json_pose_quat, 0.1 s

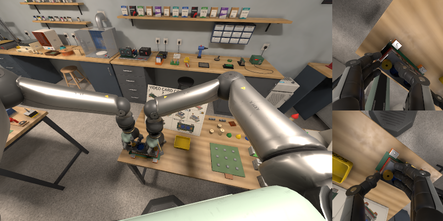R 426 -6 86, -1 4 -100, -29 96 4, 30, tips 0 -25 145, 23 23 146, 0 23 146, -23 22 146. L 475 120 86, -1 4 -100, 29 -96 -4, 31, tips 0 25 145, 23 -22 147, 0 -23 147, -23 -22 146. Base. Head -10 46. Camera 135 -14 699, 68 -12 -72, -17 -98 0
{"right": {"position": [0.426, -0.006, 0.086], "rotation": [0.001, 0.147, -0.989, -0.020], "gripper": 0.030, "thumb": [0.000, -0.025, 0.145], "index": [0.023, 0.023, 0.146], "middle": [0.000, 0.023, 0.146], "ring": [-0.023, 0.022, 0.146]}, "left": {"position": [0.475, 0.120, 0.086], "rotation": [0.020, -0.989, -0.148, 0.002], "gripper": 0.031, "thumb": [0.000, 0.025, 0.145], "index": [0.023, -0.022, 0.147], "middle": [0.000, -0.023, 0.147], "ring": [-0.023, -0.022, 0.146]}, "base": [0.000, 0.000, 0.000], "head": [-0.174, 0.804]}

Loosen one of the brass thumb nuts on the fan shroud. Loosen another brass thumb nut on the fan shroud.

{"right": {"position": [0.425, -0.006, 0.086], "rotation": [-0.003, -0.104, -0.994, -0.019], "gripper": 0.031, "thumb": [0.000, -0.026, 0.145], "index": [0.023, 0.022, 0.146], "middle": [0.000, 0.023, 0.147]}, "left": {"position": [0.474, 0.120, 0.086], "rotation": [0.019, -0.994, 0.104, -0.003], "index": [0.023, -0.022, 0.146]}}
